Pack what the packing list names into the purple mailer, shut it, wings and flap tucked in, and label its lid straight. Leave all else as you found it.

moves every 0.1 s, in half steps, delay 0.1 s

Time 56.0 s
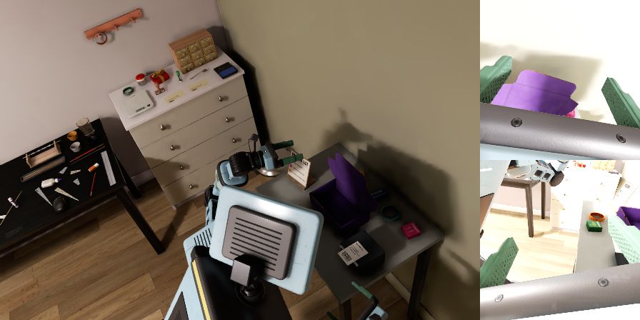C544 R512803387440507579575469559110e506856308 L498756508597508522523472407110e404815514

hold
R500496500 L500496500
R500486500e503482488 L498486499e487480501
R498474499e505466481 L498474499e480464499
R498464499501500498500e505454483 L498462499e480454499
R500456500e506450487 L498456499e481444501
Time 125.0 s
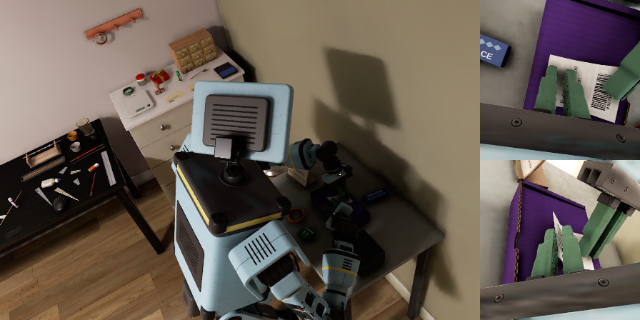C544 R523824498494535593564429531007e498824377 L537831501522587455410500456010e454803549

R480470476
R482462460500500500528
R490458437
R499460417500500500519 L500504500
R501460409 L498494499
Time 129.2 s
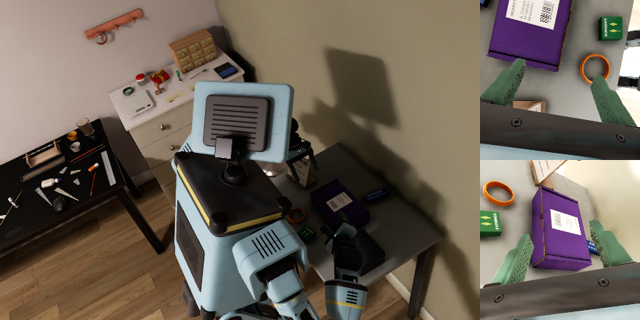C544 R519804461494535593564429531070e497808340 L502808519523586455410500456080e426795570

hold
hold
hold
hold
hold
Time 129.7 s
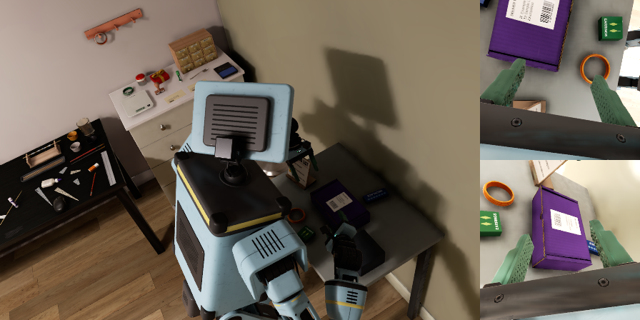C544 R519804461494535593564429531070e497808340 L502808519522586455410500456080e426795570

done
